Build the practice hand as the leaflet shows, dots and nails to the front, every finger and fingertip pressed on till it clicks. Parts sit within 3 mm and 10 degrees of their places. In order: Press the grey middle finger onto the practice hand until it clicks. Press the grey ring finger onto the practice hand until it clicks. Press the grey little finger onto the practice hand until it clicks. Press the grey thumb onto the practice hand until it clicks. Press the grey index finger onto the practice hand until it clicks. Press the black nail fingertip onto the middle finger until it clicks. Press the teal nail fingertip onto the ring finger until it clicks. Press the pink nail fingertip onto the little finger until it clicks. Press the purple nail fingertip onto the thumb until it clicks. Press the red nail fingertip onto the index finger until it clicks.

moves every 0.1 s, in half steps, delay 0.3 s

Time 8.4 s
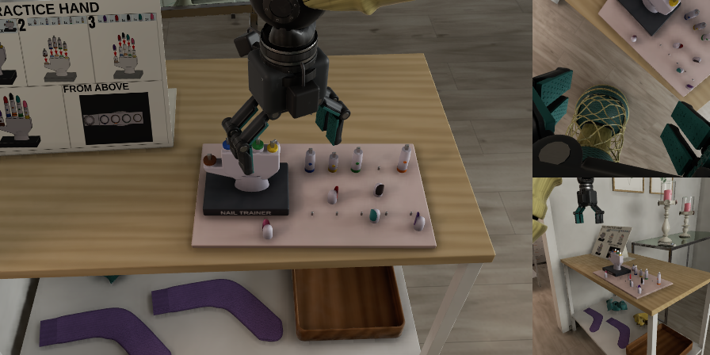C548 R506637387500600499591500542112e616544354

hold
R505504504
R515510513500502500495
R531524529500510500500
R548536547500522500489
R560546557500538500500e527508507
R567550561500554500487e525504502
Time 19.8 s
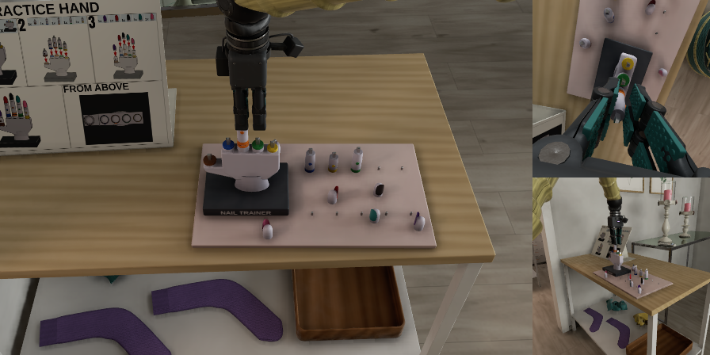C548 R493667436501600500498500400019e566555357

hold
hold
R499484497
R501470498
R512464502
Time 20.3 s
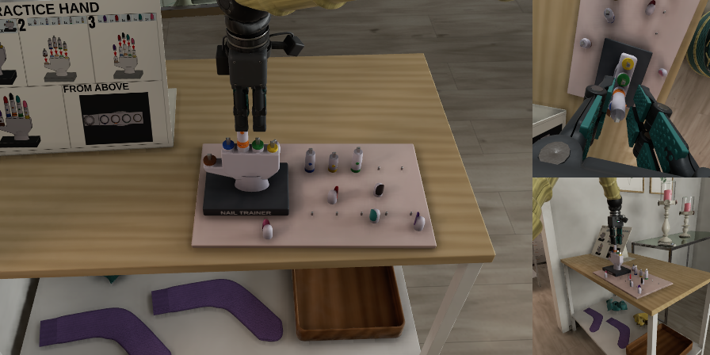C548 R493667436500600500498500400027e567555357

R530470505
R558496514
R584526520500502500500e551492516
R599548525e559498525
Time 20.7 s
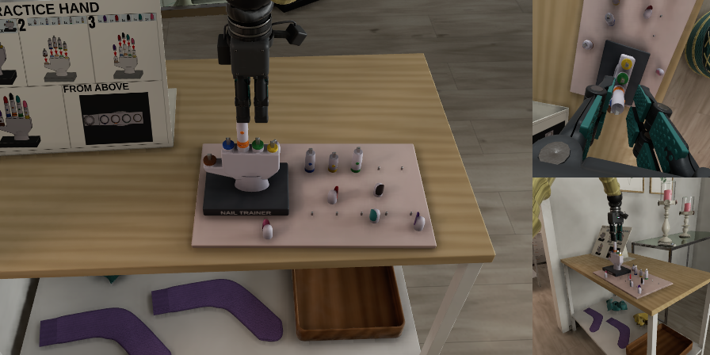C548 R496661436500600500498500400027e569552355

R605558527500502500500e557502526
R603566525500504500500e552508527
R600570523e550512528
R600572523500504500500e547516532
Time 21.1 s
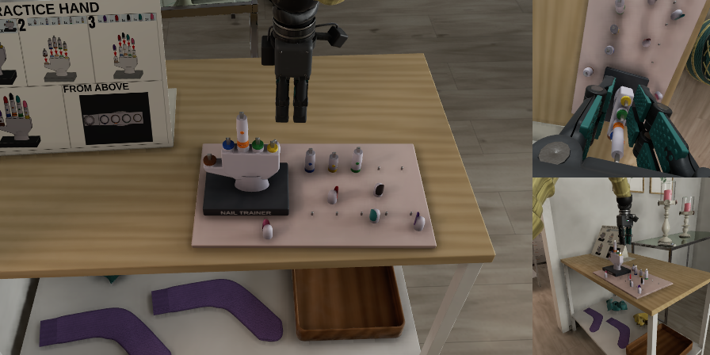C548 R516669441500600500497500400027e581552359

R595572524e542518532
R584568520501502498500e536520531
R570562516501502498500e529520528
R545546510e517516520
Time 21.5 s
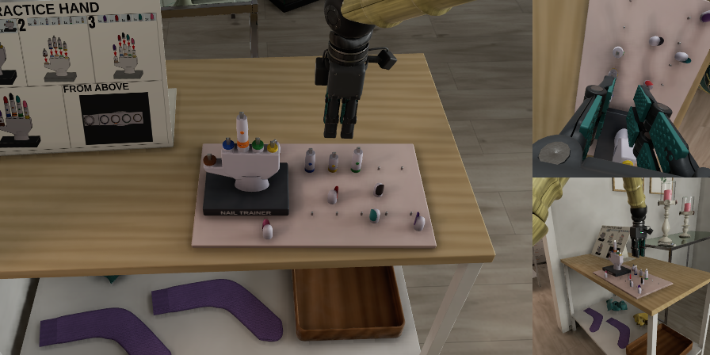C548 R537685447499600499494499400027e592555366

R523530505e506512513
R508514501
hold
hold
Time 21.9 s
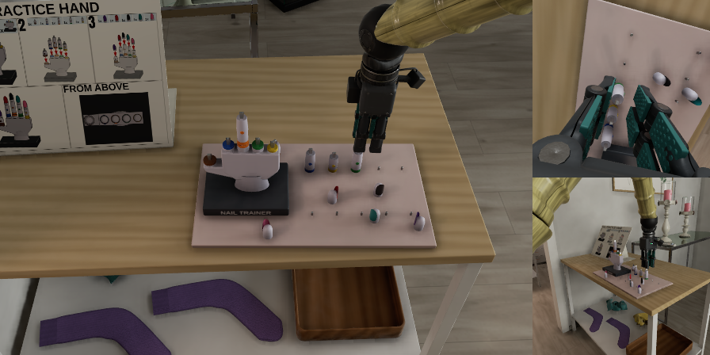C548 R548695449500600499493499400027e596559371

hold
R500500500
R500502500500498500500
R499506502502492501500
R499514502502490501500
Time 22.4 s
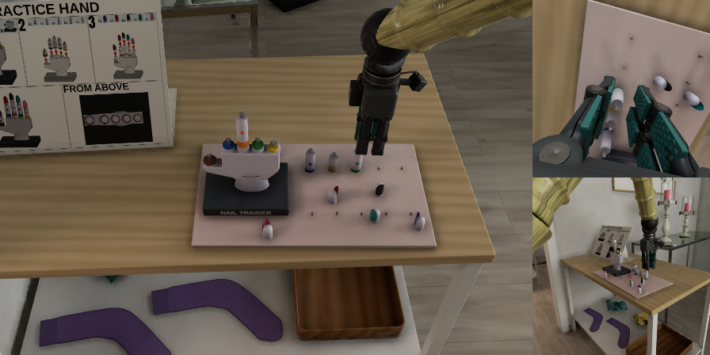C548 R548696449500600500493500400027e596559371

R499520502
R498522499
R498522499
R501518498
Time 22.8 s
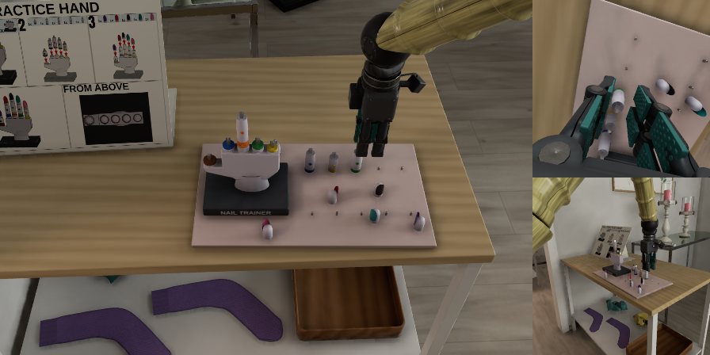C548 R548698450500600500498500400027e596560372

R500514500
R500508500
R500504500
hold
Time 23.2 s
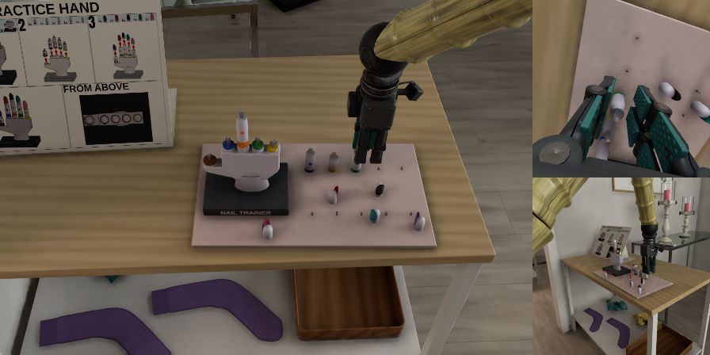C548 R548703450500600500498500400027e595562374

R500500500500500500473
hold
hold
hold
